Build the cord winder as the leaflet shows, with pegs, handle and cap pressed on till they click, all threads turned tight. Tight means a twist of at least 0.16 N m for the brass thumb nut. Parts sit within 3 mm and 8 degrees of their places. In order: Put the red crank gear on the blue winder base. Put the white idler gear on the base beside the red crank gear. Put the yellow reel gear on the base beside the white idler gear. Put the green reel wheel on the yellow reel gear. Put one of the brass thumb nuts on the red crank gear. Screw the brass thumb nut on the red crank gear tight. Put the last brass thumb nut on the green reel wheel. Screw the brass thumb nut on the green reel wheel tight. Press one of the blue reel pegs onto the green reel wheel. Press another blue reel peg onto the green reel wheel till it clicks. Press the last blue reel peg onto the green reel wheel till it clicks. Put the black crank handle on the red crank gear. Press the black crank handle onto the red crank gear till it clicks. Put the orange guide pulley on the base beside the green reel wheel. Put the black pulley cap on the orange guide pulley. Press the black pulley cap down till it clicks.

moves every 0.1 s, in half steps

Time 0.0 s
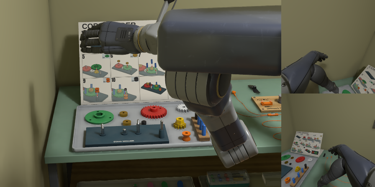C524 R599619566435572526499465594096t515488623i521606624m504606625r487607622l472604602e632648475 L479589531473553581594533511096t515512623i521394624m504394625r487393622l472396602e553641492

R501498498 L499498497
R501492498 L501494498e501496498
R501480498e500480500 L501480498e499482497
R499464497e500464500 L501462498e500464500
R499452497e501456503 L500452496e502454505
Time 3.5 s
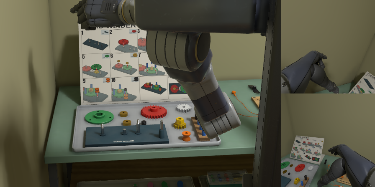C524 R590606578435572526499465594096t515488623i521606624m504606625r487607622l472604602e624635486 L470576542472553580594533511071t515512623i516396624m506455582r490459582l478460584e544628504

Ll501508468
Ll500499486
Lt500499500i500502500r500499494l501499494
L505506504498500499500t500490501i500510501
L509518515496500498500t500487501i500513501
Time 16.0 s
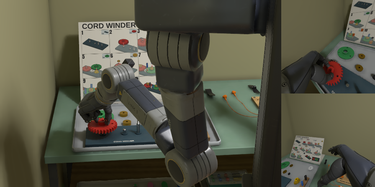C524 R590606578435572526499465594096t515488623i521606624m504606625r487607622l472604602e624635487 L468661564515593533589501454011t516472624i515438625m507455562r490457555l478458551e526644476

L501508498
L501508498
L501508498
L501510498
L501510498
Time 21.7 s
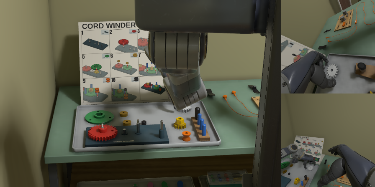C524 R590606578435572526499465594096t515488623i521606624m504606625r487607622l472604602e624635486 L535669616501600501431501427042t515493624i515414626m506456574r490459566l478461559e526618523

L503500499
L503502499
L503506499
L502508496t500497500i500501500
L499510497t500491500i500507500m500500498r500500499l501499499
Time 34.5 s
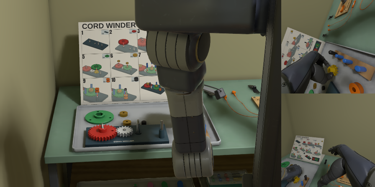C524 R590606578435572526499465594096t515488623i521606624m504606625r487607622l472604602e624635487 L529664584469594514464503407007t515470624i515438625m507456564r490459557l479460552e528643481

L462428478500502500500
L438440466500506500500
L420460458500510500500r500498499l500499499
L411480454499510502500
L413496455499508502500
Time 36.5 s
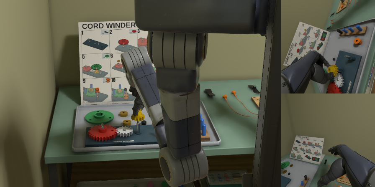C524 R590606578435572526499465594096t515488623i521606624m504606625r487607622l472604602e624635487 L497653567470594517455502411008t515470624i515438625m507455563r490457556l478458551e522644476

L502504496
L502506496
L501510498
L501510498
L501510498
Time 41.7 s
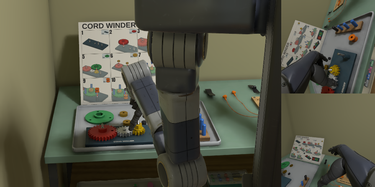C524 R590606578435572526499465594096t515488623i521606624m504606625r487607622l472604602e624635487 L497662567470594518454502411056t515501626i514403626m506456574r490460566l478461559e521645470

Li501486497
hold
hold
hold
L497494503t500487502i500508502
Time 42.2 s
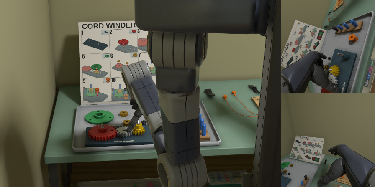C524 R590606578435572526499465594096t515488623i521606624m504606625r487607622l472604602e624635487 L497662567470594518454502411071t515512623i515395624m506456574r490460566l478461559e521645470

L490490509t500484501i500512502
L478490521499500497500t500486498i500512501e514494545
L465492531498500495500t500490493i500511494e517488568
L456494542494498489500t500489486i500511489
L447494549490496483500t500490485i501512483
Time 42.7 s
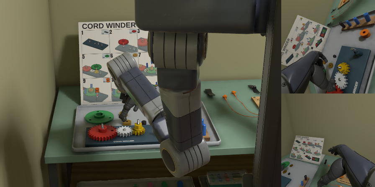C524 R590606578435572526499465594096t515488623i521606624m504606625r487607622l472604602e624635487 L488660576476596514455502411036t516488614i515417617m506456574r490460566l478461559e523642485

L441494553490496483500t500495498i500504498m500500499r500500499
L441496553492496484500t500500498i500500497m501500500r499500500
L442498552492498484500t500499499i500501499m501500500r499500500
L442502552492498484500t500494495i501508495m500500498r500500498l501500498
L444508551492496484500t500489496i501511496m500500497r501500497
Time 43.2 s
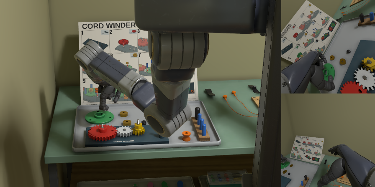C524 R590606578435572526499465594096t515488623i521606624m504606625r487607622l472604602e624635486 L473661590493600504458501409026t516482609i516425610m507456573r490460565l479461558e515630511

L448514548492496484500t499502501i499498500m499500501r500500501l500500501
L458520539494498489500t500499498i500501497m500500501r500499500l500500501
L469526528498498495500t500506499i499495498m500500502r500500502l500500502
L479534519i500497498m500500501
L488538512
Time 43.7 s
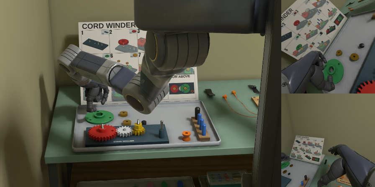C524 R590606578435572526499465594096t515488623i521606624m504606625r487607622l472604602e624635486 L463669599500600500460500409029t516484607i516423608m506457574r490460566l479461560e502619521

L496530505
L499518502
L501508498
L501502498
hold
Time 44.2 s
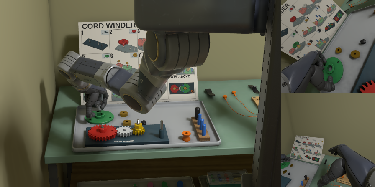C524 R590606578435572526499465594096t515488623i521606624m504606625r487607622l472604602e624635486 L462673600500600501460500408030t516484607i516422608m506457574r490460566l479461560e500618521

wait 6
L503498497
L505498498
L506498500
L506500500498500499500
hold
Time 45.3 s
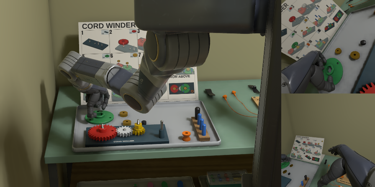C524 R590606578435572526499465594096t515488623i521606624m504606625r487607622l472604602e624635486 L463673600500600500460500408030t516484607i516422608m506457574r490460566l479461560e500618521

L502504496
L501506498i500501500
L503508499t500497500i500504499m500500499r500500499l500500499
L501506498t501496499i501505500m500499500r500499500
L502508496i501505500m500500501
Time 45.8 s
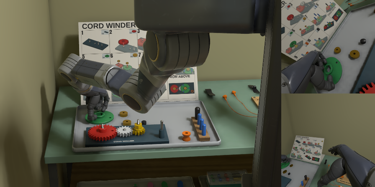C524 R590606578435572526499465594096t515488623i521606624m504606625r487607622l472604602e624635486 L463675600500600500460500408025t516481607i517426607m506456574r490460566l478461559e500618521

L503506497t501495499i501505500m500500501r500500501
Li500505500l501500500
Lt500497500i500505500
Lt500503500i500500501
Lt500499499i501502499m500500498r500500498
Lt500495499i501505498m500500497r500500497l500500497
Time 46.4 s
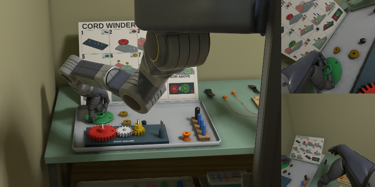C524 R590606578435572526499465594096t515488623i521606624m504606625r487607622l472604602e624635486 L464676600500600500460500408021t517480606i517431607m506456574r490460566l479461559e500618521

Lt500493499i501506498m500500497
Lm500500497r500500497
Lm500500497r500500497l501500498
L501498498t500498499i500504499m500500497r500500497l501499498
Li500505499m500500497r500500497l500500498
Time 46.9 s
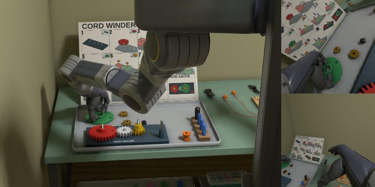C524 R590606578435572526499465594096t515488623i521606624m504606625r487607622l472604602e624635486 L464676600500600500460500408019t517477606i517431607m506456569r490460561l479460555e500618521

Lm500500497l500500498
Lm500500497r500499498l500499498
hold
hold
Lr499499499
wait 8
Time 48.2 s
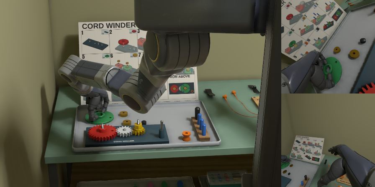C524 R590606578435572526499465594096t515488623i521606624m504606625r487607622l472604602e624635486 L463676600500600500460500408019t517477606i517431608m506456565r490459558l479459553e500618521

L502486496
L504468495
L512442488
L523426477
L540428460500492500500t499498499i501506497m500499499e554528485
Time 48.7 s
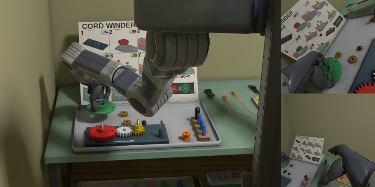C524 R590606578435572526499465594096t515488623i521606624m504606625r487607622l472604602e624635486 L467663597500600500460500408019t517477606i517431608m506456565r490459558l479459553e504620520

L556442443500484500500t499497499r500499499l500500499e570542468
L565464432500480500500t499496499i501507497m500499498
L571480428500480500500t499495498i502508497r500499498
L573492424498480499500t499494498i502509497l500499499
L572500426498478499500i502509496r500499499
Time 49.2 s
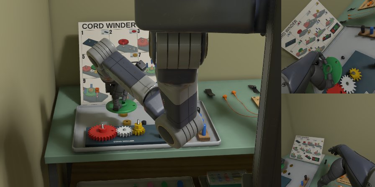C524 R590606578435572526499465594096t515488623i521606624m504606625r487607622l472604602e624635486 L485657579499600500478500402019t517477607i518431608m506455563r490458556l478458551e522634504

L565506432498480499500
L557508441498484499500
L541516459
L524524473500498500500
L510526487
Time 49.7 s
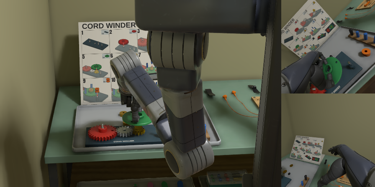C524 R590606578435572526499465594096t515488623i521606624m504606625r487607622l472604602e624635487 L496661567499600500488500401019t517477607i518431608m506455563r490457556l478458551e526642483

L504522495
L501514498
L501506498
Lt499495498i501508496m500500499
Lt499498499i500506498
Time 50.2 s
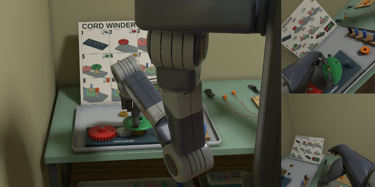C524 R590606578435572526499465594096t515488623i521606624m504606625r487607622l472604602e624635487 L496664567499600500488500401019t517477607i517431608m506455563r490457556l478458551e525643480

Lt499499499i500505498m500500501
Lr500500501l501501501
Lr500501501
Lm500501501
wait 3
L500498500501500498500
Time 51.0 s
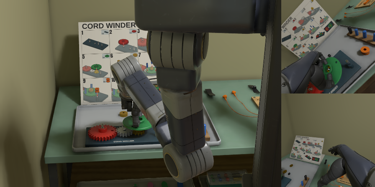C524 R590606578435572526499465594096t515488623i521606624m504606625r487607622l472604602e624635486 L496664567499600500487500401019t517477606i517431608m506456565r490458557l479459552e525643480

L497500501503498499500
L498502499503498499500
L501506498
L501508498
L501508498
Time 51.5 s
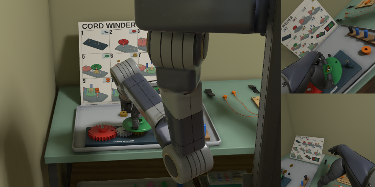C524 R590606578435572526499465594096t515488623i521606624m504606625r487607622l472604602e624635486 L496666568500600501488501401019t517477606i517431608m506456565r490458557l479459552e525643480

L501508498
L501508498
L501506498i500503499
Lt500499500i500501500
Lt500502500i500498500
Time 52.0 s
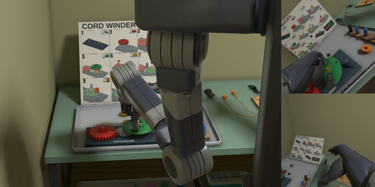C524 R590606578435572526499465594096t515488623i521606624m504606625r487607622l472604602e624635486 L496667568500600501488501401019t517477607i517430609m506456565r490458557l479459552e524643479

Lt500503500i500497500
Lt499505500i499496500
Li499495500m500500502r500500502l500501502
Lm500501506l500501503
Li500498499m500500506r500502506
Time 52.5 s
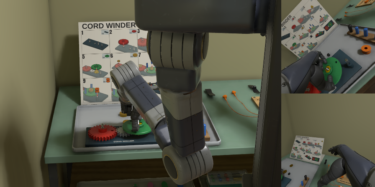C524 R590606578435572526499465594096t515488623i521606624m504606625r487607622l472604602e624635486 L496667568500600501488501401027t516483607i516424608m506457568r490458559l478460554e524643479

Lm500500506r500501505l501502503
Lm500500504r500500503l501502503
Lm500500503r500500502
Lr500500502l500500502
hold
Lr500500502
Ll500499501
hold
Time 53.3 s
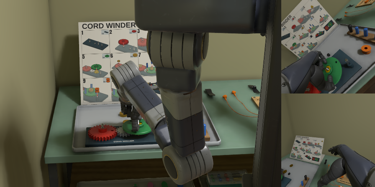C524 R590606578435572526499465594096t515488623i521606624m504606625r487607622l472604602e624635486 L496667568500600501488501401027t516483607i516424608m506456574r490459566l479461559e524643479

hold
L501492498l500500501
L499482497
L499470497
L501462498
